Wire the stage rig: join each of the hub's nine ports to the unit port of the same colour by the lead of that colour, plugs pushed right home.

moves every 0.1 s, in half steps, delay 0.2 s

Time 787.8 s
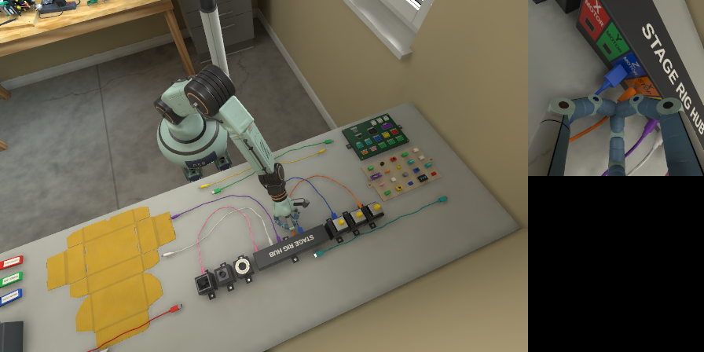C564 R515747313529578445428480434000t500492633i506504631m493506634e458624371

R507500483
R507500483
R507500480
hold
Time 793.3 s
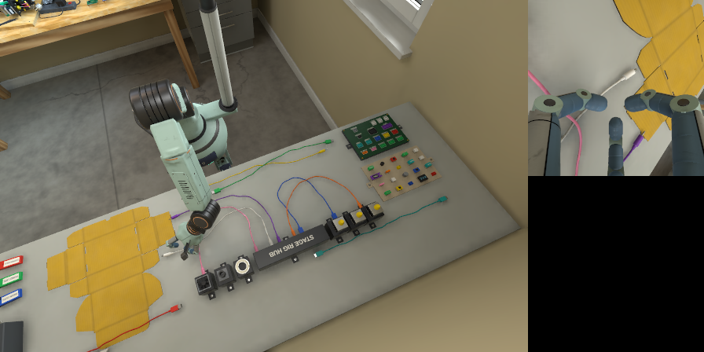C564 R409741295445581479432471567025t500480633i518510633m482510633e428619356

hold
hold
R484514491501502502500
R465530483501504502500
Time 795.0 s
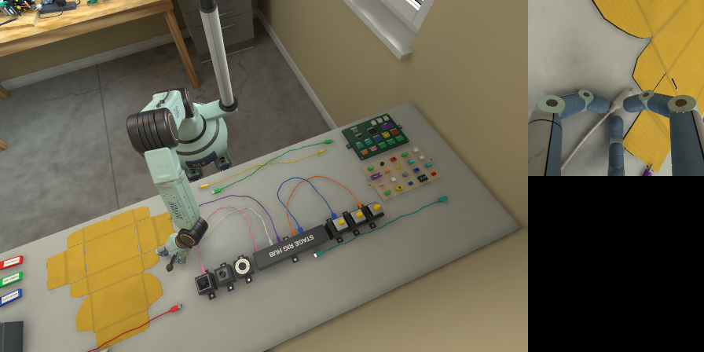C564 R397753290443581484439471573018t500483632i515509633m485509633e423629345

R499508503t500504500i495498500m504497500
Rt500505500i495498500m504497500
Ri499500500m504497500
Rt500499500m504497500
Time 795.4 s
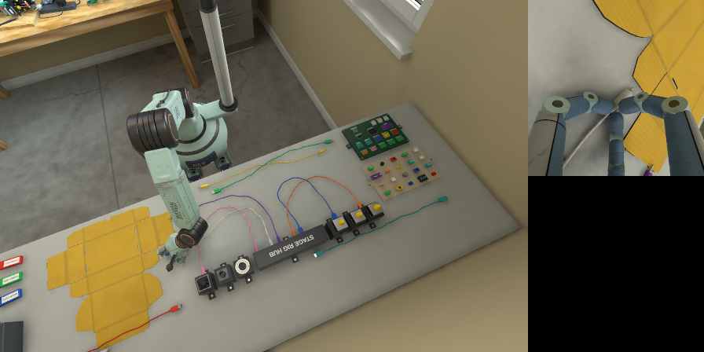C564 R397754290443581484439471574008t500488633i511506633m490506633e423629345

Rt500503498i496497498m504498497
Rt500504497i494496496m505497495
R498502501t500505497i493496496m505497495
R498484501t500505497m506496495
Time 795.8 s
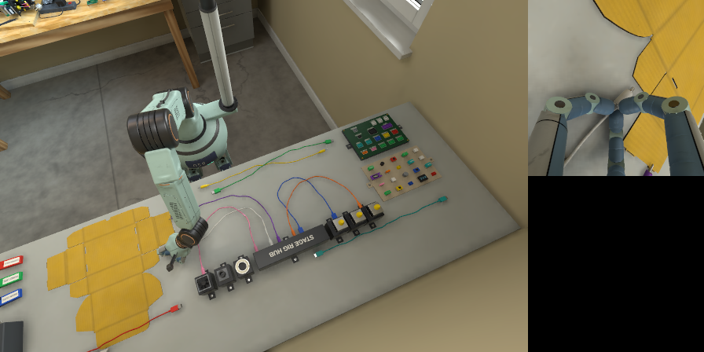C564 R396754290443581484439471574006t500489633i511506633m492505634e424629345

R500460500502496499500t500505497i495498498m506495495
R503440510500486500500t500506497i496498498m507494494
R506432524500476500500t500506496i495497497m508494493
R512436543500468500500t500507495i494497496m509493492
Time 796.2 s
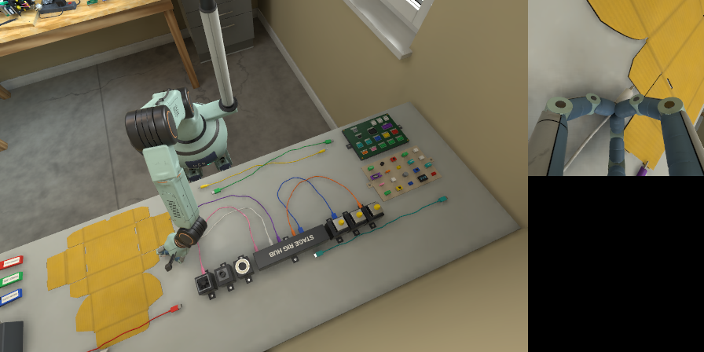C564 R396750290443581484438471573001t500490633i506503630m493506633e423626347

R518446561502464499500t500508495m510493492
R527456570503464501500i493496495m510492491
R533464569501464502500t500509494m511492491
R546470564500464500500i492495494m512491490
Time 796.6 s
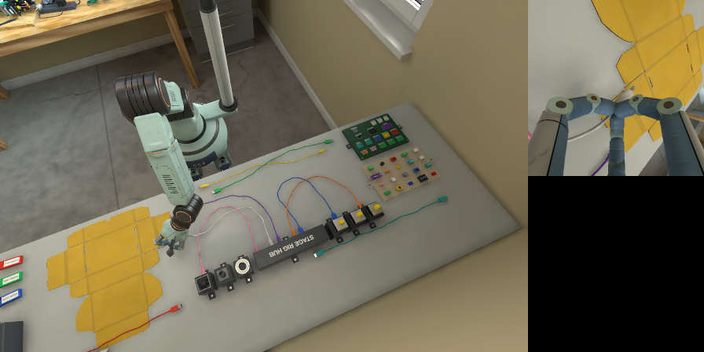C564 R399736299449581472423471557001t500491633i506503630m493506633e421612362

R555476559502464499500t500510493i491495493m513491489
R565482551502464499500i490495493m513490488
R570486544502464499500t500511492i490494492m514490487
R575492537502464499500i489494492m515490487
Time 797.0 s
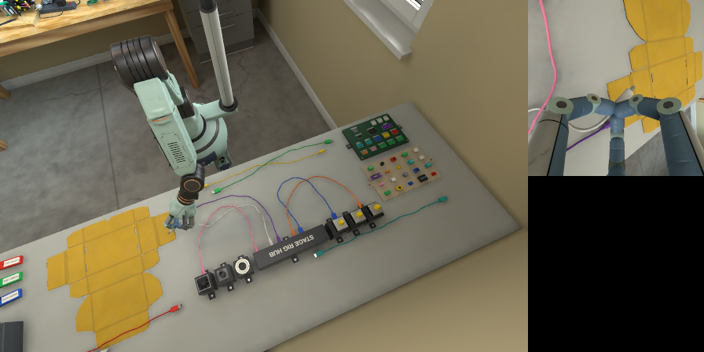C564 R409729312458581459411470533001t500491633i506503630m493506633e421602378

R577496528502464499500t500512491i489494491m515489486
R580502513502464499500i488493490m516489485
R580508500502464499500t500513490i487493489m517488484
R577514483502464499500
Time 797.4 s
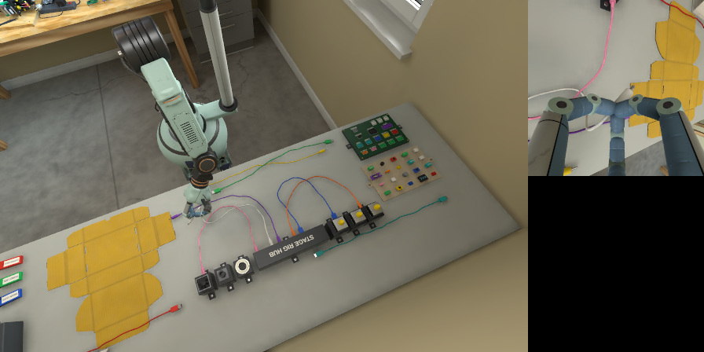C564 R425727321471581449405470508000t500491633i506503630m493506633e422599386

R574518469502464499500t500514489i486492488m518488483
R568524458501464497500
R563530452501462497500t500515488i485492487m519487481
R555534447499462498500
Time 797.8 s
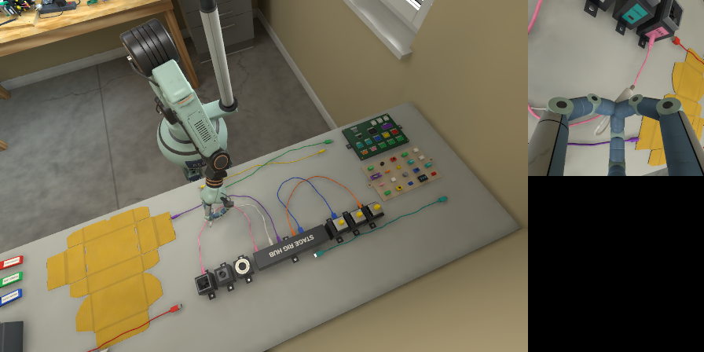C564 R443730318485581444406470481000t500491633i505503630m493506634e427601383

R549538444499464498500t500516487i484491485m520486479
R540540444501466497500
R531540444502466499500t500517486i483490484m521485478
R524534448500470500500
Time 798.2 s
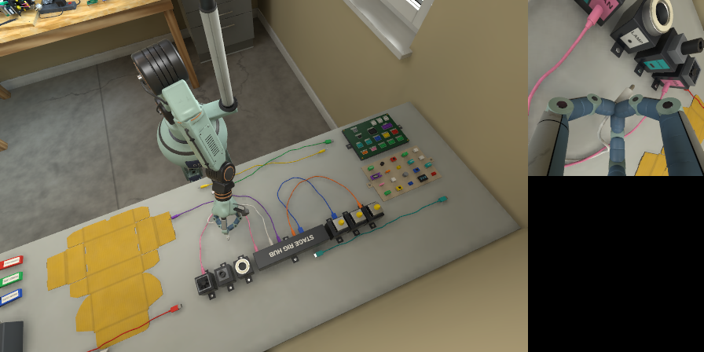C564 R456737306501581442415470457000t500491633i505503630m493506634e433608373

R517526456499478498500i482490483m522485477
R509514475499488498500
Rt500516487i483491485m520486479
Rt500513490i487493489m516488484
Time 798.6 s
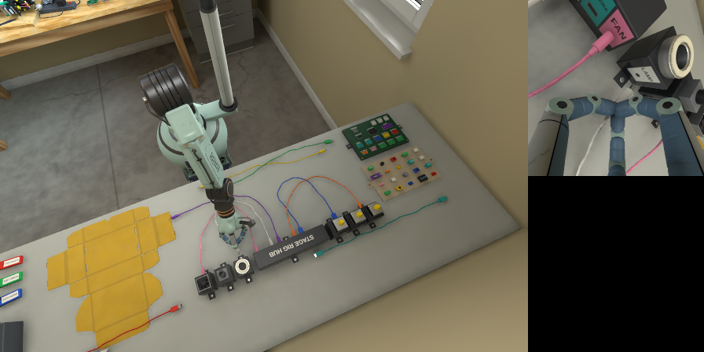C564 R462745296514582444426471439000t500491633i505503630m493506634e434615363

hold
hold
hold
hold
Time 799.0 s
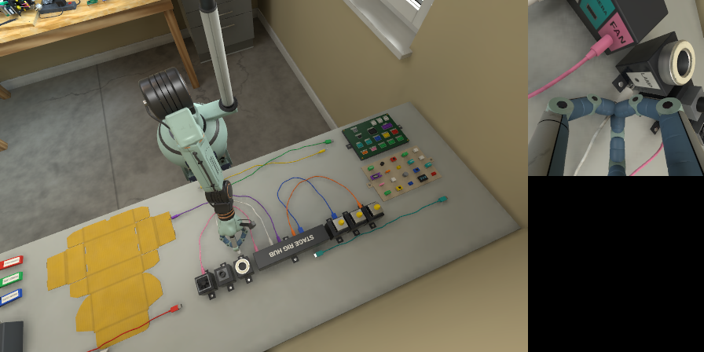C564 R462745295515582444427471438000t500491633i505503630m493506634e434616363

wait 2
R502506495500502500500
R500512488497504499500
R502508487
R502502492
R503500494
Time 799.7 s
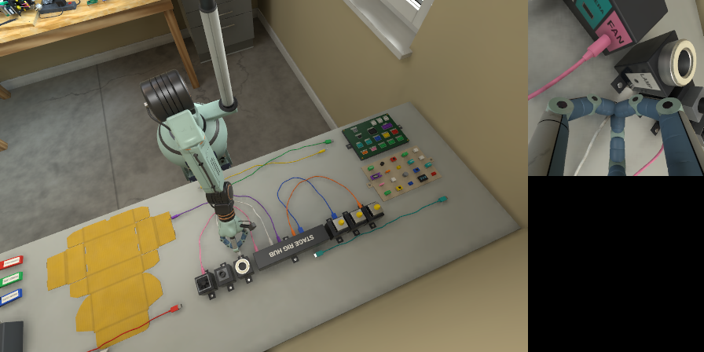C564 R462746293514581443426470439000t500491633i506503630m493506634e435617361

R504500491
R504500491
R504500491
Rt500514489i486492488m517487482
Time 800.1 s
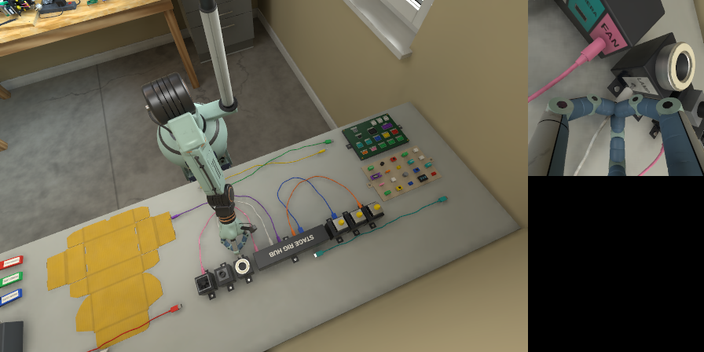C564 R463747291514581443426470440000t500491633i506503630m493506634e435618360

Rt500516488i484491486m519486480
Rt500517487i483490484m521485478
Rt500518486i482490483m522485477
R502500495m522485476
R504500491
R504500486
R505498484
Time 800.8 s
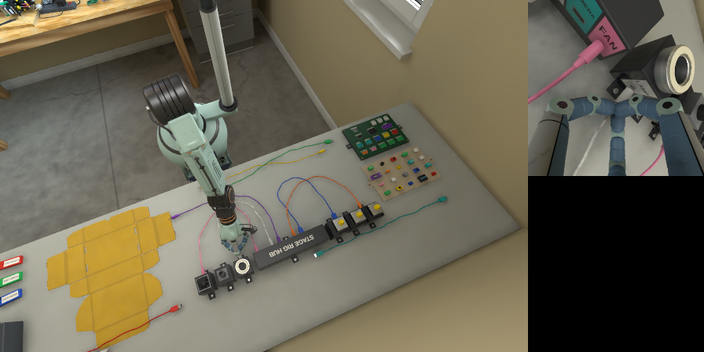C564 R463747291514581443426470439000t500491633i505503630m493507634e435618360

R507498483
R507500483
R507500480
hold
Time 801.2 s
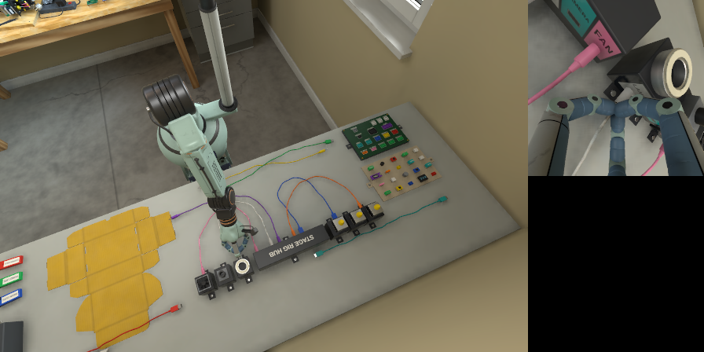C564 R464747289514581443426471439000t500491633i505503630m493506634e435619360

hold
hold
R503500489
R500500496
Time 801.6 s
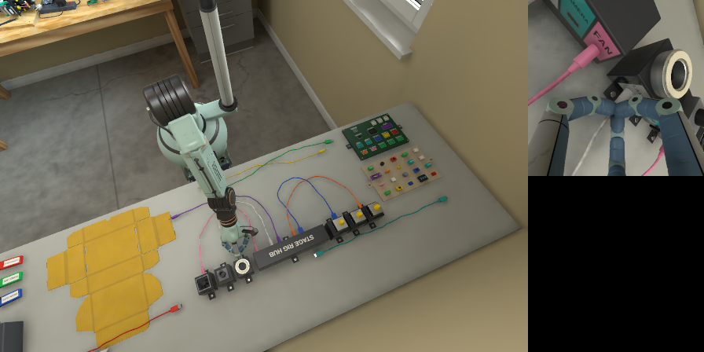C564 R464747289514581444426471439000t500491633i505503630m493506634e436619359

R500500500
R499500503t500518485
hold
R498500501t500515488i485491487m519487481
